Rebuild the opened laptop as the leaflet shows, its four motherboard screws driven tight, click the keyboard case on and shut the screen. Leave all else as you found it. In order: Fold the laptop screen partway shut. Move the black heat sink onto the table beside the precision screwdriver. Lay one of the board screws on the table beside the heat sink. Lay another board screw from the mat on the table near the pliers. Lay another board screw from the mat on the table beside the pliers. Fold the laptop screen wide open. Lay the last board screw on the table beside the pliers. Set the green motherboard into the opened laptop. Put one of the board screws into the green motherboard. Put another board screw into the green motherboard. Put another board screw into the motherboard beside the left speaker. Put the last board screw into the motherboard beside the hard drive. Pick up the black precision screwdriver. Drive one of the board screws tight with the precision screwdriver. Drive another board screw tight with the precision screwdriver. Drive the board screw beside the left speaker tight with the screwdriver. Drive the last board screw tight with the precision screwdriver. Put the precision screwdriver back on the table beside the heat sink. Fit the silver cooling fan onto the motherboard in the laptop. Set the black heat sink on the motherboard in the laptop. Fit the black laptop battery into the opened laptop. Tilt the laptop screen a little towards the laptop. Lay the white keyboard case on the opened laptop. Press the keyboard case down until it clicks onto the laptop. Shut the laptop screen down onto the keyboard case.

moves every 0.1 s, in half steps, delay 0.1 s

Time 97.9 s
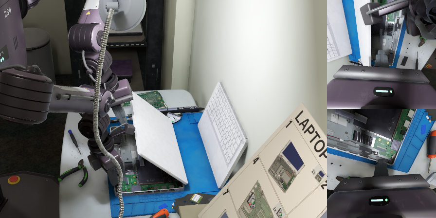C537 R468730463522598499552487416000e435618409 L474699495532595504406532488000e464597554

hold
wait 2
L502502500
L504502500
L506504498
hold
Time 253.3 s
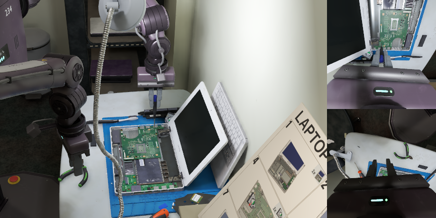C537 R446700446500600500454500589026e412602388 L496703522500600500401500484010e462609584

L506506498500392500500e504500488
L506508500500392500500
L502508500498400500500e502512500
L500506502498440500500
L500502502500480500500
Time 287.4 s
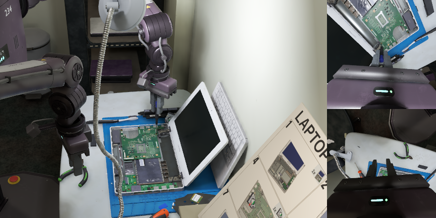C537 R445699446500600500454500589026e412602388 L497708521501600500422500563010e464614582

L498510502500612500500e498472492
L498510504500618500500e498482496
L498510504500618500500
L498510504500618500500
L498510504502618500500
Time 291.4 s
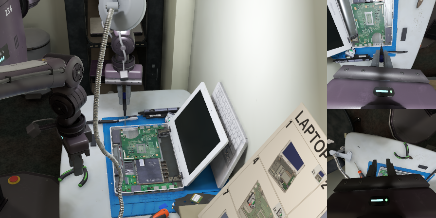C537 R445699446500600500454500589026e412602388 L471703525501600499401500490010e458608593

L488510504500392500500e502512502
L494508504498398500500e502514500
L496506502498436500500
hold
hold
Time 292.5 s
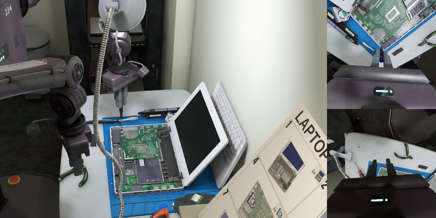C537 R445699446500600500454500589026e412602388 L469705525501600500438500421010e458611594

L500514502
L500512502
L498508502
L498508502
hold
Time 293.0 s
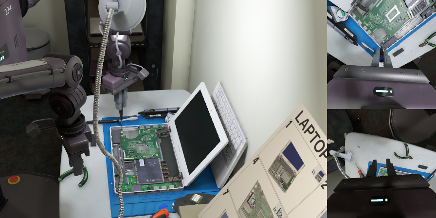C537 R445699446500600500454500589026e412602388 L469707525501600500438500421010e458612593

hold
L498510502500550500500
L498510500500598500500e502486490
L498510502500614500500e500482490
L498510502500618500500e500482490
L498510502500618500500
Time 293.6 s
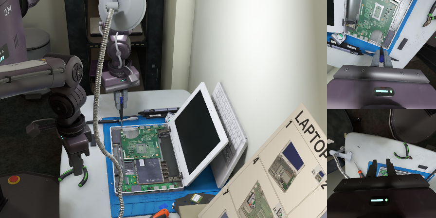C537 R445700446500600500454500589026e412602388 L469707525501600500405501469010e458610592

L498510502502616500500
L498510502502616500500
L498510504500618500500e500482488
L498510504500618500500e500480488
L498510504500618500500e500482486
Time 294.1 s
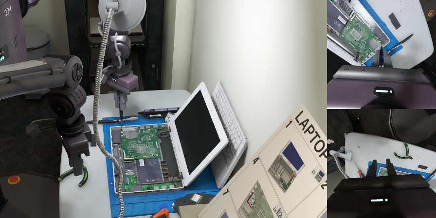C537 R445699446500600500454500589026e412602388 L468707525501600500430501571010e458606591

L498510504502616500500
L498510504500616500500e500502500
L500510504500618500500
L500510504500618498500
L500510504500616498500e502502498
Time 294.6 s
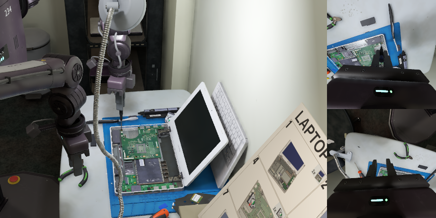C537 R445699446500600500454500589026e412602388 L468707525500600499543500590010e458603590

L500510504500616498500e502504498
L500510504500618500500e502498492
L502510502500618498500e502506498
L500510502500616498500e502504498
L502510502500616498500
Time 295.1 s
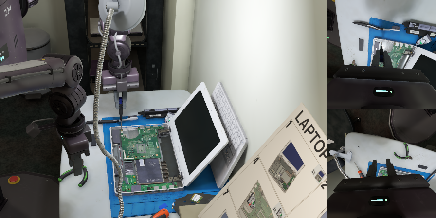C537 R445699446500600500454500589026e412602388 L468707525500600500599500513010e458603590

L502510502500618500500e502502498
L502508502500610500500e502506498
L500508502500568498500
hold
L500510502500504500500
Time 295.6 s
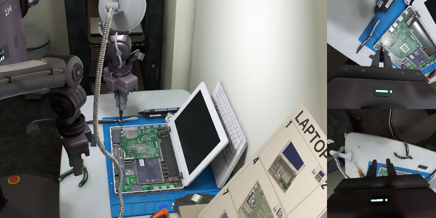C537 R445699446500600500454500589026e412602388 L469707525500600500568500427010e458603590

hold
hold
L498502502
L498498502
L500494502
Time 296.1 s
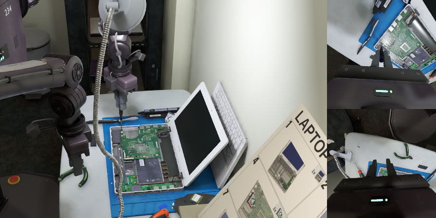C537 R445700446500600500454500589026e412602388 L468707525500600500567500426010e458603590

L500494502500492500500
L498498502500452500500
L498500502500408500500
L498502502498388500500
L500502502498386500500e500510504
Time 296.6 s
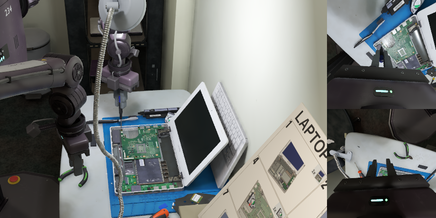C537 R445699446500600500454500589026e412602388 L468706525500600500589500455010e458604591

L498502502500386500500
L498502502500384500500
L498502502500384500500
L500502502500384500500e502508500
L500502500498384500500
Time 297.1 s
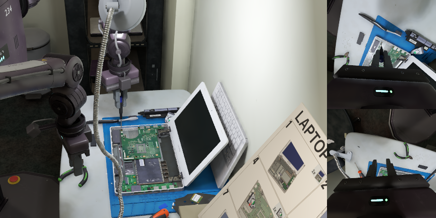C537 R445699446500600500454500589026e412602388 L468706525500600500580500560010e458609593

L500502500498386500500
L498502502500386500500e502508498
L500502500500384500500e502496496
L500502500500384500500e502488492
L500502502500386500500
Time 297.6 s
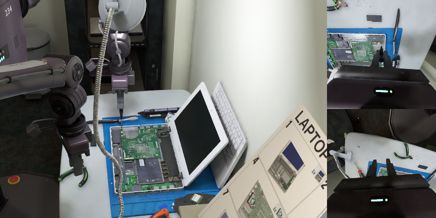C537 R445699446500600500454500589026e412602388 L468706525500600500471500596010e458611593

L500502502500386500500e502504500
L500502502498384500500e500500498
L500502502498384500500e500490494
L498502502500384500500
L500500500500386500500e502502500
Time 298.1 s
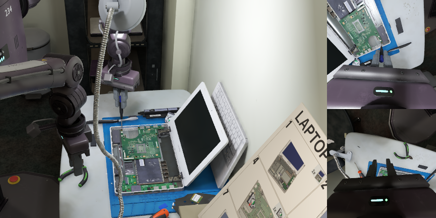C537 R445699446500600500454500589026e412602388 L469706525501600500404501528010e458611593

L500502502498386500500e500502498
L500502502498384500500e500490496
L500504502498392500500
L500508502500434500500
L498512502500478502500
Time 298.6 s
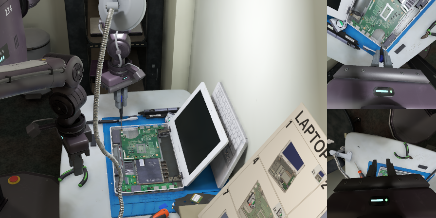C537 R445699446500600500454500589026e412602388 L469706525501600500431501428010e458612593

L498512502
L500510502500508500500e502496496
L500510502500550498500e502488492
L498510502500594498500e500482494
L498510502500612500500e502486490
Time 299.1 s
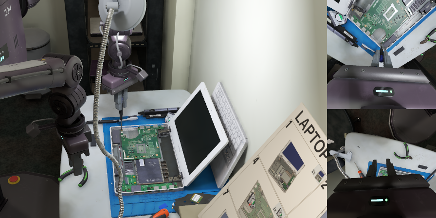C537 R445699446500600500454500589026e412602388 L469707525500600500426500432010e458611593

L500510502500616500500e502490492
L498510502500618500500e502496494
L498510502500618500500e500494498
L498510502500618500500e500488494
L498510502500618500500e500484496
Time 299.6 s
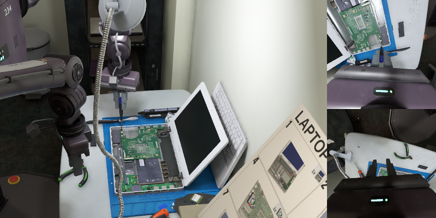C537 R445700446500600500454500589026e412602388 L468707525500600500406500534010e458608591

L498510504500618500500e500484492
L498510504500618500500e500484492
L498510504500618500500e500484492
L498510504500618500500e500482490
L498510504500618500500e500492494
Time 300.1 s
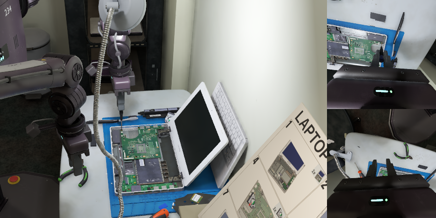C537 R445699446500600500454500589026e412602388 L468707525500600500488500599010e458604590

L500510504500618500500e500502500
L500510504500618500500e502502494
L500510502500618500500e502502498
L500510502500618498500e502504498
L500510502500618498500
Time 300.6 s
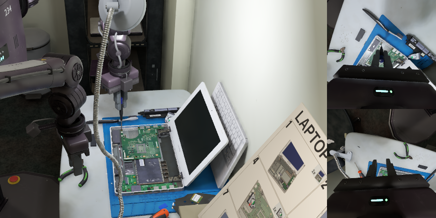C537 R445699446500600500454500589026e412602388 L468707525500600500584500554010e458603590

L500510504500616500500
L500510504500618500500e500496494
L500510502500618500500e502510504
L500510502500610498500e504512498
L500510502500568500500
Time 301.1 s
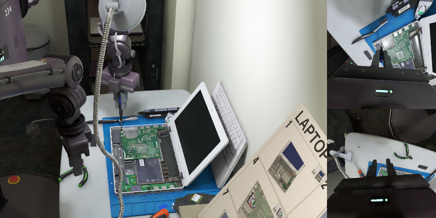C537 R445699446500600500454500589026e412602388 L468707525500600500586500449010e458603590

L500510502500524500500
hold
hold
hold
hold
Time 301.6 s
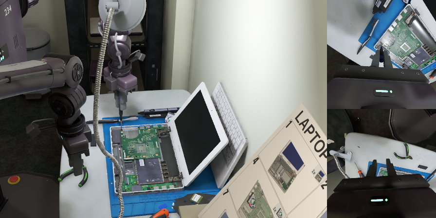C537 R445699446500600500454500589026e412602388 L469707525500600500567500426010e458603590

hold
L500504504
L500498504
L500494502
L498494500500492500500
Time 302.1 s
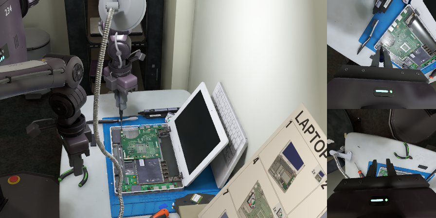C537 R445700446500600500454500589026e412602388 L469707526500600500567500426010e458603590

L498498502500452500500
L498500502500408500500
L498502502498388500500e500510504
L498502502498386500500
L498502502500386500500
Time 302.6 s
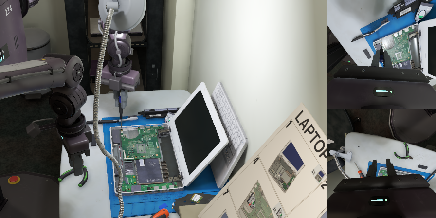C537 R445699446500600500454500589026e412602388 L468706525500600500599499487010e458606592

L500502502500384500500
L500502502500384500500e502510502
L500502502500386500500
L498502500500386500500
L498502500498384500500e500510502
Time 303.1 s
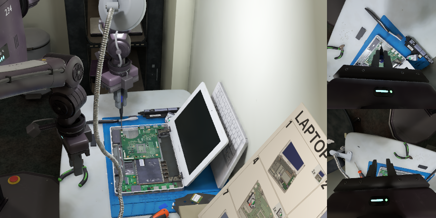C537 R445699446500600500454500589026e412602388 L468706525500600500565500576010e458609593

L500502502498384500500
L500502500500384500500e502502498
L500502500500384500500e502486494
L500502502500386500500
L500502502500386500500
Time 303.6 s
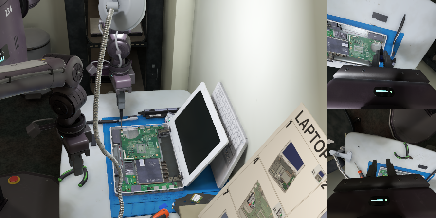C537 R445699446500600500454500589026e412602388 L468706525501600500451501587010e458611593

L500502502498384500500e500502500
L500502502498384500500e500486492
L498502502500384500500
L500502502500384500500e502504498
L500502502498384500500e500500498
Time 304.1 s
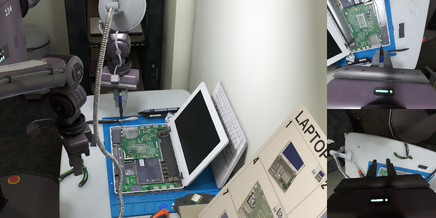C537 R445699446500600500454500589026e412602388 L468706525501600500400501495010e458612593

L500502502498386500500e500488496
L500502502498394502500
L500506502500434500500
L498512502500478500500
L498514502
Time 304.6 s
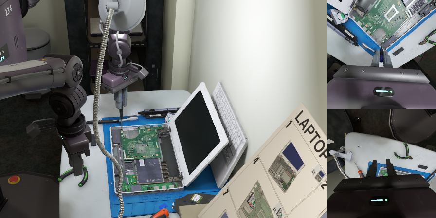C537 R445699446500600500454500589026e412602388 L469707525501600500438501422010e458613593

L500512502500508500500
L500510502500550500500e502488492
L498510502500594500500e500480494
L498510502500612500500e500482494
L498510502500616500500
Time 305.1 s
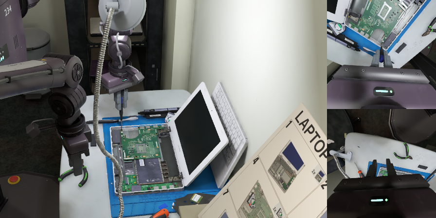C537 R445700446500600500454500589026e412602388 L469708525500600500414500449010e458610593

L498510502500618500500
L498510502500618498500
L498510502500618498500
L498510502500618500500
L498510502500618500500
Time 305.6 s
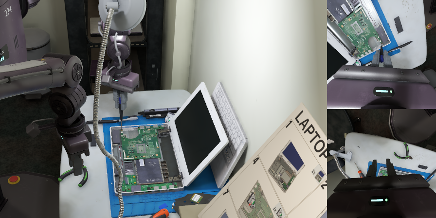C537 R445699446500600500454500589026e412602388 L468708525501600500422501562010e458607591

L498510504500618500500e500482490
L498510504500618500500e500478488
L500510504500618500500e500480488
L500510504500618500500e500490492
L498510504500618500500e502506496
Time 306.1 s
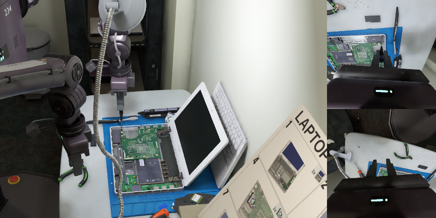C537 R445699446500600500454500589026e412602388 L468708525500600500510500599010e458603590

L498510504500618498500
L500510504500618498500e502504496
L500510502502618500500e504506498
L500510502502618500500e502494496
L500510504500618500500e500492494
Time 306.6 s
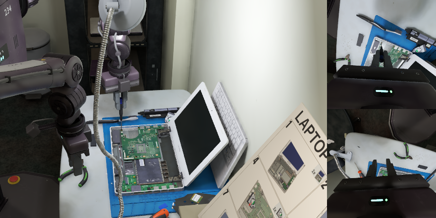C537 R445699446500600500454500589026e412602388 L468708525500600500594500535010e458604590

L500510504500618500500e500494496
L500510502500618500500e502506502
L500510502500610500500e502506502
L500510502500568500500e502502498
L500510502500524500500
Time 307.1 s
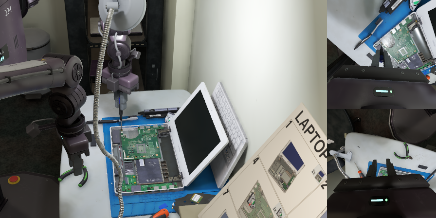C537 R445699446500600500454500589026e412602388 L469708525500600500570500429010e458603590

hold
hold
L500502502
L500498502
L498494502
L498494502500494498500
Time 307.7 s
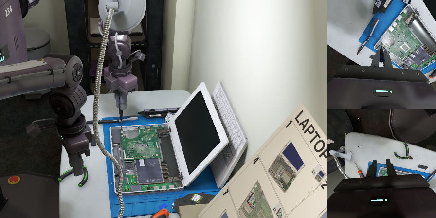C537 R445700446500600500454500589026e412602388 L469707525500600500567500426010e458603590

L498496502500452500500
L500500502500408500500
L500504502498388500500e502514502
L498502502498384500500
L498502502498386500500
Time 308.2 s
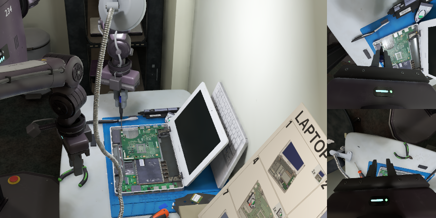C537 R445699446500600500454500589026e412602388 L469706525501600500597499476010e458605591

L498502502500386500500e502510502
L498502502500384500500
L498502500500384500500
L500502502500384500500e502510500
L500502502498386500500
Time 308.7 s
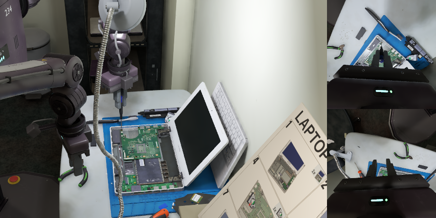C537 R445699446500600500454500589026e412602388 L468706525500600500565500576010e458610593

L498502502498386500500
L498502500500384500500e504502496
L500502500500384500500e502482492
L502502500500384500500
L500502502498386500500e500504500
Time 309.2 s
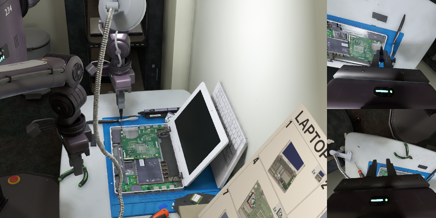C537 R445699446500600500454500589026e412602388 L468706525501600500461500592010e458611593

L500502502498386500500e500500500
L500502502498384500500e500490496
L500502502500384502500
L500500500500384502500e502502500
L500502502500384500500e502500498
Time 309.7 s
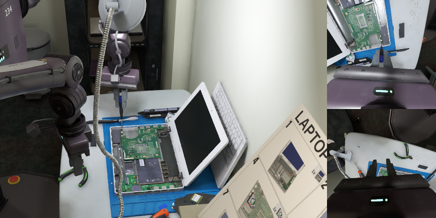C537 R445699446500600500454500589026e412602388 L469706525501600500400501506010e458611593

L498502502500386500500e502492496
L498504502498392500500e500494496
L500508502498434500500
L500512502500478500500
L500512502
